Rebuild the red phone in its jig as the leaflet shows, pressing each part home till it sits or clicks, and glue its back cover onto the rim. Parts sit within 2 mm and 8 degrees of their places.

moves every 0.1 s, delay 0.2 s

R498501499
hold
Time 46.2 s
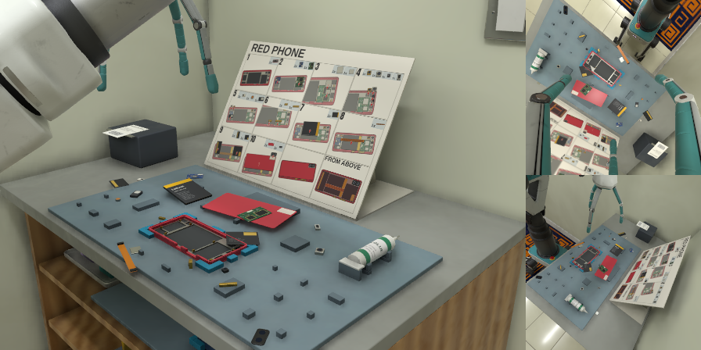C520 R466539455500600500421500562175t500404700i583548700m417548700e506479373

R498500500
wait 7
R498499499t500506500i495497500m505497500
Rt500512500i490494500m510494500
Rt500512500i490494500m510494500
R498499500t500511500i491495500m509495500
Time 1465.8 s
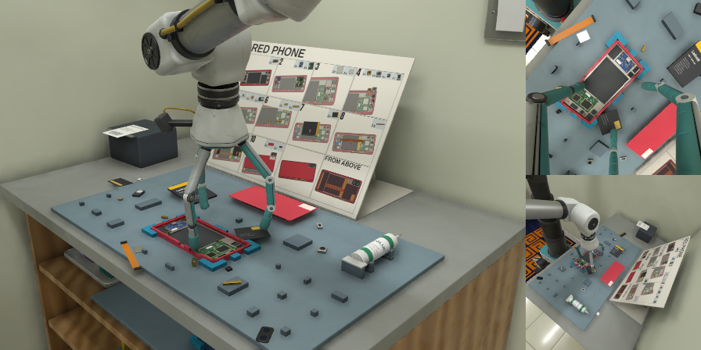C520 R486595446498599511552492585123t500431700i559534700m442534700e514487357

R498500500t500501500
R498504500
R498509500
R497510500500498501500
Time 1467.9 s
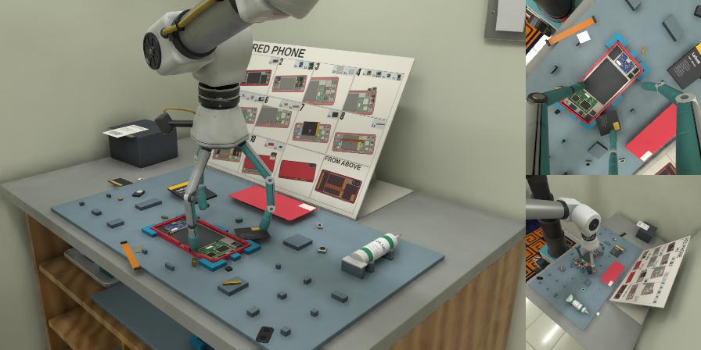C520 R485595447497599511550493586124t500432700i559534700m441534699e514486358

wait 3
Rm501500501
hold
R500507497
hold
hold
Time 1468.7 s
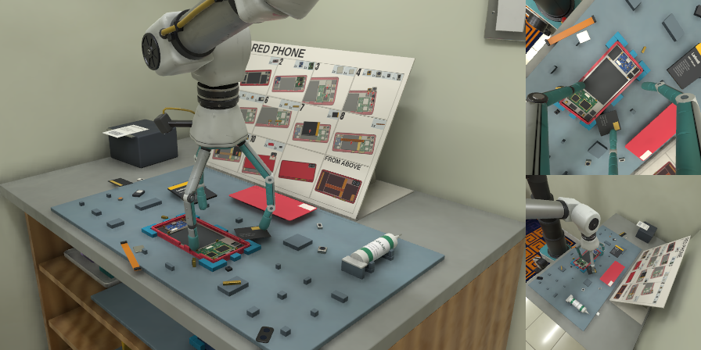C520 R485595447497599511550492586124t500431700i559534700m441534699e514487358

R501501496501501500500
R502497496501503500500
R502496496501503500500t500498499m501500501
hold
Rm499500500
Rt500501500m499500499
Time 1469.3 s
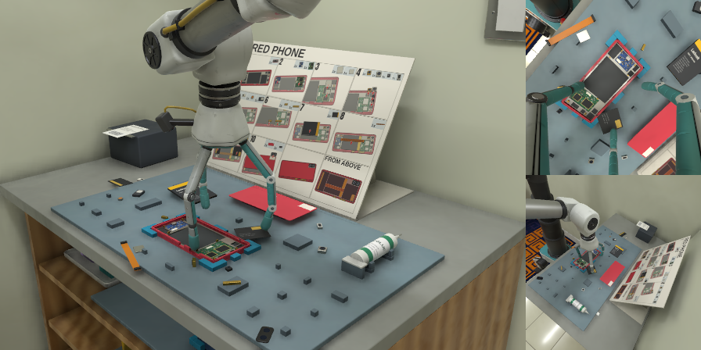C520 R486594446497599511553492584124t500430699i559534700m442534700e514486357

R498504500t500502501
R498508500
R497510500500498500500
R497508501500496500500
R497507500500496500500
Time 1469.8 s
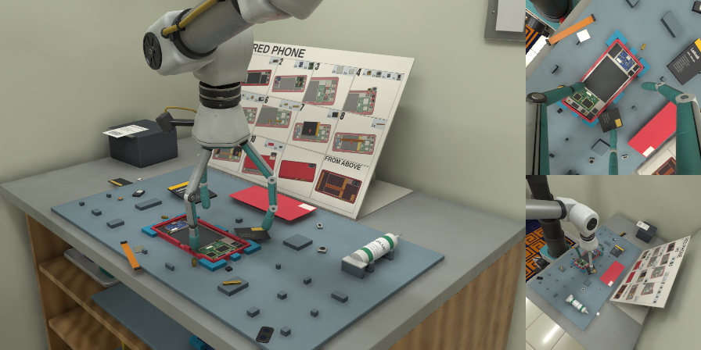C520 R486595446497599512553491584124t500431699i559534700m441534699e514486357

R499506499
hold
Rt500499500
hold
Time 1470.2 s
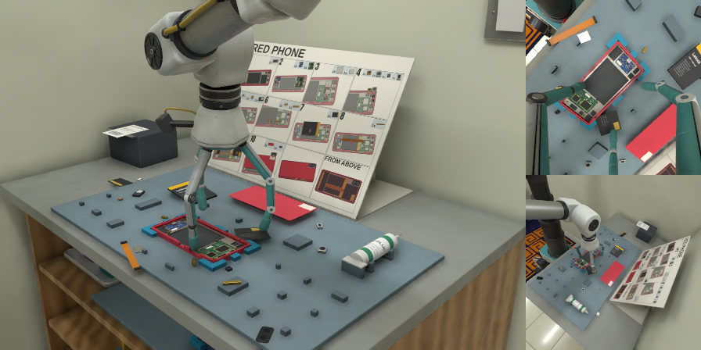C520 R485596446496599510550493586123t500432699i559534700m441534699e514487358

hold
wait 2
Rm500500501
hold
Rt500499501
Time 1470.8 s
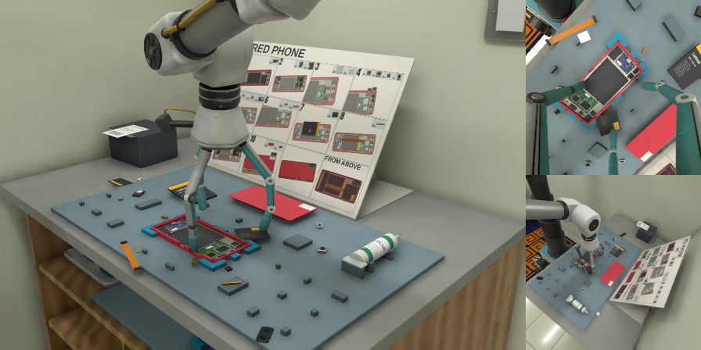C520 R485596447496599511550493586123t500432699i559534700m441534699e514487358

hold
hold
hold
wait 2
Rt500499500
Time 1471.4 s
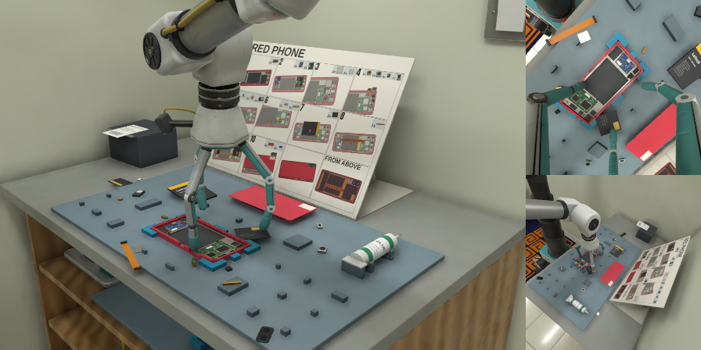C520 R485595447497599511550492586123t500432700i559534700m441534700e514487358

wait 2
R500506497
R501501497501502500500m499501500
R502497496501504500500
R502496496
hold
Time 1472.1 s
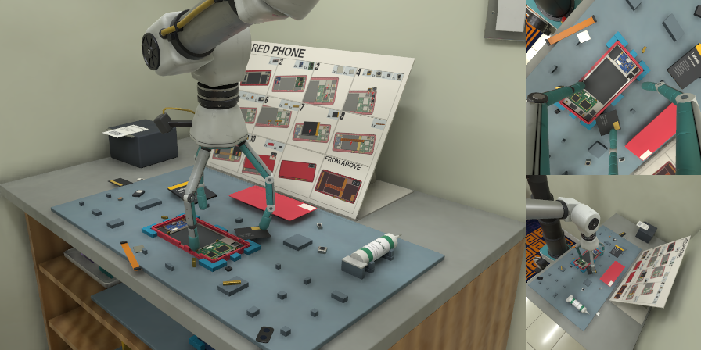C520 R485595447497599511551492586123t500432700i559534700m441534700e514487358

hold
hold
R498505500t500501500m500499500
R498509500
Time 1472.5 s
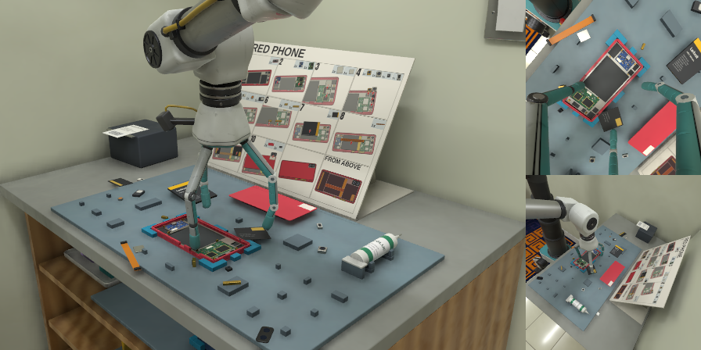C520 R486594446497599512553491584125t500431700i559534700m440535700e514486356

R497510500500498500500
R496508501500496500500
R497507500500496500500
hold
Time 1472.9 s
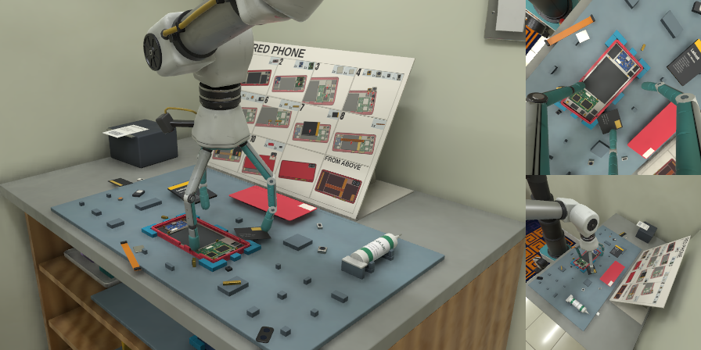C520 R486595446497599512553492585124t500432700i559534700m440534700e514487357

Rt500499500m501500500
R500506498
hold
Rm501501500
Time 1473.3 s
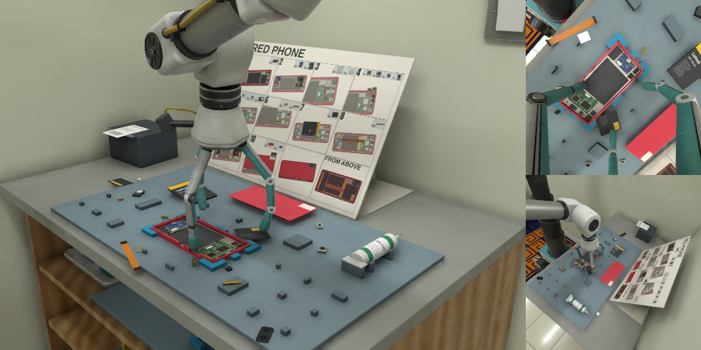C520 R485596447496599511550493586124t500432699i559534700m440534699e514487358

R500506498501499499500
hold
Rm501501501
hold
hold
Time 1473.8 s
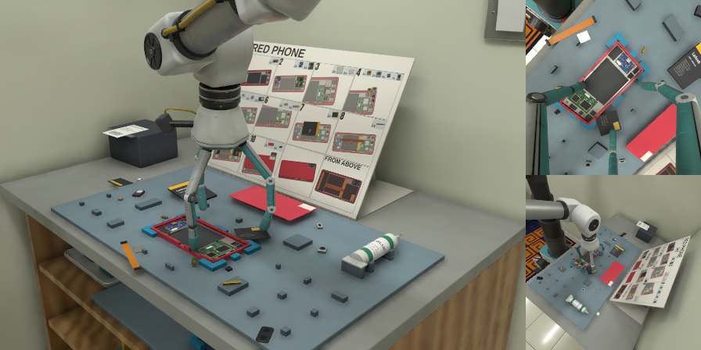C520 R485596447496599511550493586124t500432699i559534700m440534699e514487358

hold
hold
Rm502502501
hold
hold
